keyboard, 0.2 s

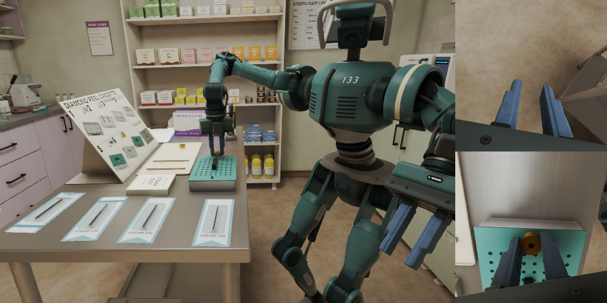R -47 309 913, 0 100 -1, 97 0 23, 23. L 230 258 309, -56 77 -32, -48 1 88, 24. Base. Camera 367, -1 32 95, 100 3 0

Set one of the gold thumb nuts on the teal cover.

R> q4 z15
